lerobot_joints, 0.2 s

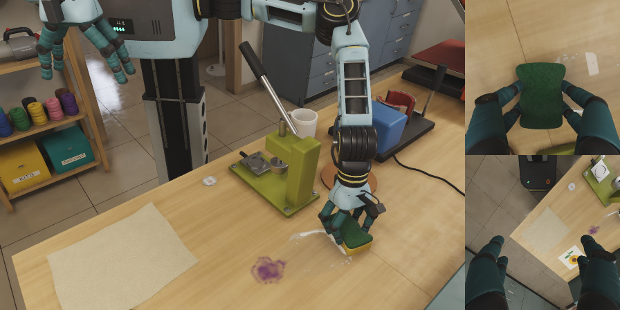R joints 120 -1 -97 61 120 -98 -28, 472 51 388, 0 0 -100, 0 100 0, 112, tips 19 -66 131, 19 66 131, -19 66 131, -19 -66 131. L joints 84 76 -117 76 -89 49 -60, 453 555 20, 15 9 -98, 48 -88 0, 48, tips 19 31 132, 19 -33 132, -19 -34 131, -19 31 131. Torso joints 791. Camera 971 366 620, -78 -11 -62, -13 99 -1
{"right_j1.pos": 119.9, "right_j2.pos": -0.9, "right_j3.pos": -97.1, "right_j4.pos": 61.0, "right_j5.pos": 119.7, "right_j6.pos": -98.1, "right_j7.pos": -27.8, "right_grip.pos": 100, "right_thumb_x.pos": 18.6, "right_thumb_y.pos": -65.8, "right_thumb_z.pos": 131.2, "right_index_x.pos": 18.6, "right_index_y.pos": 65.7, "right_index_z.pos": 131.2, "right_middle_x.pos": -18.6, "right_middle_y.pos": 65.7, "right_middle_z.pos": 131.2, "right_ring_x.pos": -18.6, "right_ring_y.pos": -65.7, "right_ring_z.pos": 131.2, "left_j1.pos": 83.9, "left_j2.pos": 76.0, "left_j3.pos": -116.9, "left_j4.pos": 75.6, "left_j5.pos": -88.9, "left_j6.pos": 49.1, "left_j7.pos": -59.9, "left_grip.pos": 43, "left_thumb_x.pos": 18.6, "left_thumb_y.pos": 31.1, "left_thumb_z.pos": 131.6, "left_index_x.pos": 18.6, "left_index_y.pos": -32.8, "left_index_z.pos": 131.8, "left_middle_x.pos": -18.6, "left_middle_y.pos": -33.5, "left_middle_z.pos": 131.3, "left_ring_x.pos": -18.6, "left_ring_y.pos": 31.3, "left_ring_z.pos": 131.1, "t1.pos": 791.1}

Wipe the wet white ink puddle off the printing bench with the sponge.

{"right_j1.pos": 119.8, "right_j2.pos": -1.1, "right_j3.pos": -97.1, "right_j4.pos": 60.7, "right_j5.pos": 119.7, "right_j6.pos": -98.2, "right_j7.pos": -27.9, "right_grip.pos": 100, "right_thumb_x.pos": 18.6, "right_thumb_y.pos": -65.8, "right_thumb_z.pos": 131.2, "right_index_x.pos": 18.6, "right_index_y.pos": 65.7, "right_index_z.pos": 131.2, "right_middle_x.pos": -18.6, "right_middle_y.pos": 65.7, "right_middle_z.pos": 131.2, "right_ring_x.pos": -18.6, "right_ring_y.pos": -65.7, "right_ring_z.pos": 131.2, "left_j1.pos": 84.0, "left_j2.pos": 75.3, "left_j3.pos": -116.8, "left_j4.pos": 76.7, "left_j5.pos": -89.8, "left_j6.pos": 49.2, "left_j7.pos": -58.0, "left_grip.pos": 29, "left_thumb_x.pos": 18.6, "left_thumb_y.pos": 28.6, "left_thumb_z.pos": 131.4, "left_index_x.pos": 18.6, "left_index_y.pos": -26.6, "left_index_z.pos": 130.5, "left_middle_x.pos": -18.6, "left_middle_y.pos": -27.4, "left_middle_z.pos": 130.4, "left_ring_x.pos": -18.6, "left_ring_y.pos": 27.2, "left_ring_z.pos": 131.3, "t1.pos": 790.9}
